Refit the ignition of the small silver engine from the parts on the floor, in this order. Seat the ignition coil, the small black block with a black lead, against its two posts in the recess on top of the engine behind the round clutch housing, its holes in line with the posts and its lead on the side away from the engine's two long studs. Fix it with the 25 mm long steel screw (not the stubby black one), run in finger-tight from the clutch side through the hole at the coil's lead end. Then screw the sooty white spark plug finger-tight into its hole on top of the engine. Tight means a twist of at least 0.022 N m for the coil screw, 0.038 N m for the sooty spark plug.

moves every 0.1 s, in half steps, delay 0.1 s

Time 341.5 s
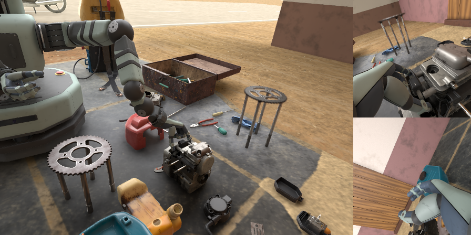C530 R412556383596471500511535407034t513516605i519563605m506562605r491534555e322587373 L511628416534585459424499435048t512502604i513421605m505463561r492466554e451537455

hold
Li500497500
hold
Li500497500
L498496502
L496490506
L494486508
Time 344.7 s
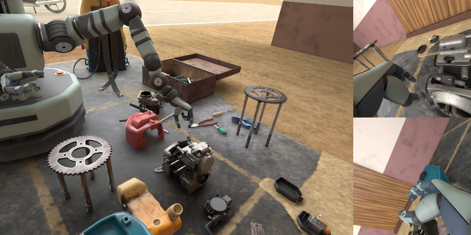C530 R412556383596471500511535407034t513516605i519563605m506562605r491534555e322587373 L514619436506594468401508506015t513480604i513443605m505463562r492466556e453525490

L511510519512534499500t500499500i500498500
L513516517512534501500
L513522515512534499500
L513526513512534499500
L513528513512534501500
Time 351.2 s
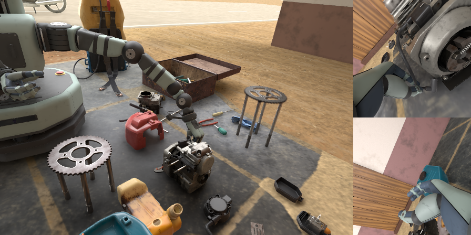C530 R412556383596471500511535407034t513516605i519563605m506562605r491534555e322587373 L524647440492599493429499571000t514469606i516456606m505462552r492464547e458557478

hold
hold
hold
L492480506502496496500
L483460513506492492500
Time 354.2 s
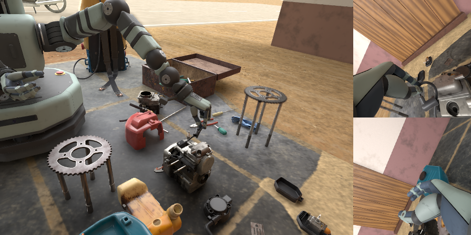C530 R412556383596471500511535407034t513516605i519563605m506562605r491534555e322587373 L528601409524596486411528536000t514469606i516456606m505462552r492464547e448520459

L505500482496494498500
L510502465494488496500
L508506460492488496500
L504508466492490496500
L504508472494492496500
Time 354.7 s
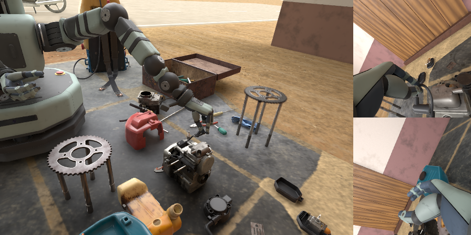C530 R412556383596471500511535407034t513516605i519563605m506562605r491534555e322587373 L529603401528595484409531527000t513470606i516456606m505462552r492464547e447526453

L503508476496492496500
L501504486
hold
hold
hold
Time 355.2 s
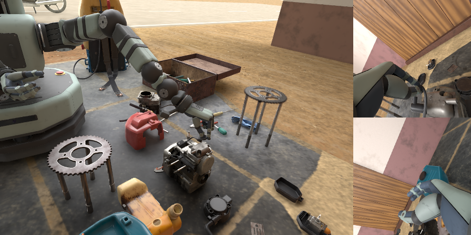C530 R412556383596471500511535407034t513516605i519563605m506562605r491534555e322587373 L530605398530594483409533523000t513470606i516456606m505462552r492464547e446529449

L498506494
L495514490
L493518488
L495516490
L496510494
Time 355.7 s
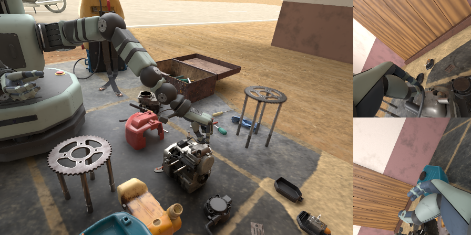C530 R412556383596471500511535407034t513516605i519563605m506562605r491534555e322587373 L529609395530594483409533523000t513470606i516456606m505462552r492464547e446532447

hold
hold
hold
hold
Lt500485495i500513495m500500502r500500501
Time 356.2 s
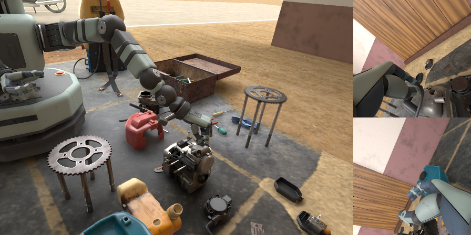C530 R412556383596471500511535407034t513516605i519563605m506562605r491534555e322587373 L529609395530594483409533523000t513470606i516456606m505462552r492464547e446533447

Lt500496497i499501498m500501505r500501504
Lt500505499i498490500m500502507r500502507
Lt501508499i499488499m500500506r500500506
Lt501509500i498487499m500500502r500501505
Li499493500m500500502
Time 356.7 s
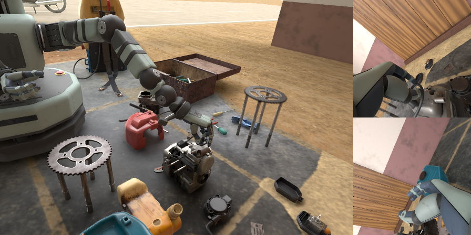C530 R412556383596471500511535407034t513516605i519563605m506562605r491534555e322587373 L529609395530594483409533523010t512476604i513445605m505463560r492465554e446533447

Lt500502500i499498500m500500503
Li500501500m500500502
Lm500500502
hold
hold
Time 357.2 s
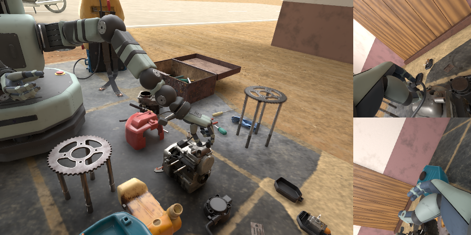C530 R412556383596471500511535407034t513516605i519563605m506562605r491534555e322587373 L529609395530594483409533523013t512478604i512443605m505464562r492466555e446533447

hold
L498490502
L494482504
L494476506
L494476506500498502500
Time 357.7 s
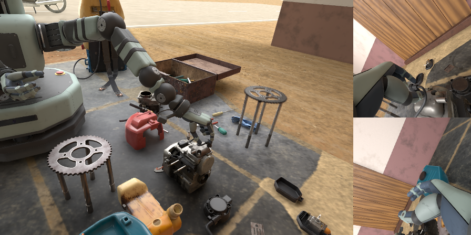C530 R412556383596471500511535407034t513516605i519563605m506562605r491534555e322587373 L528607395530594483409533523013t512478604i512443605m505464562r492466555e446531447

L496474508500494506500
L495470510500490508500
L495472510502490508500
L498478508502492508500
L500484506
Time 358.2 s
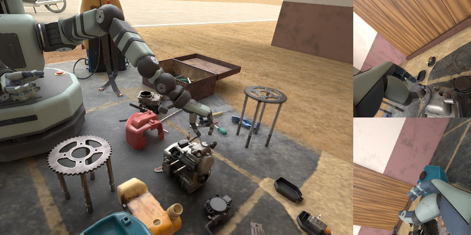C530 R412556383596471500511535407034t513516605i519563605m506562605r491534555e322587373 L527600398525596486405527516013t512478604i512443605m505464562r492466555e445525449

L498492504500498502500
L498498502
hold
hold
hold
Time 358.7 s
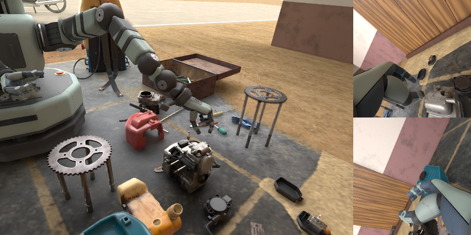C530 R412556383596471500511535407034t513516605i519563605m506562605r491534555e322587373 L527600398524596486405526516013t512478604i512443605m505464562r492466555e445524449

hold
hold
hold
hold
hold
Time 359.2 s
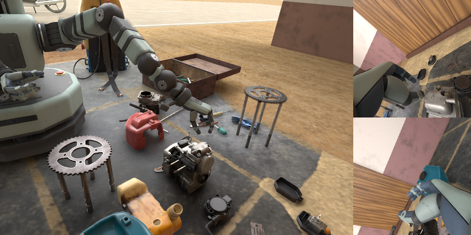C530 R412556383596471500511535407034t513516605i519563605m506562605r491534555e322587373 L527600398524596486405526516013t512478604i512443605m505464562r492466555e445524449

hold
hold
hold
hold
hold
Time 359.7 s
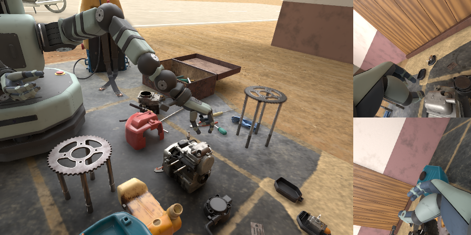C530 R412556383596471500511535407034t513516605i519563605m506562605r491534555e322587373 L527600398524596486405526516013t512478604i512443605m505464562r492466555e445524449

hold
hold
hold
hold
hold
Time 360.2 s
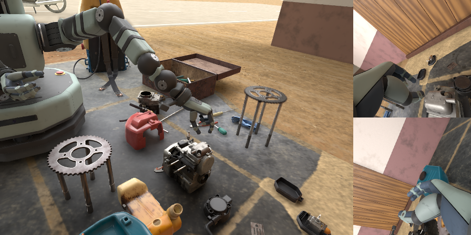C530 R412556383596471500511535407034t513516605i519563605m506562605r491534555e322587373 L527600398524596486405526516013t512478604i512443605m505464562r492466555e445524449

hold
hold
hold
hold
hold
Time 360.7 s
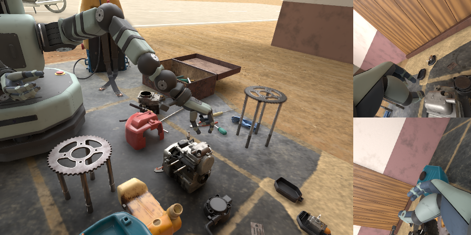C530 R412556383596471500511535407034t513516605i519563605m506562605r491534555e322587373 L527600398524596486405526516013t512478604i512443605m505464562r492466555e445524449

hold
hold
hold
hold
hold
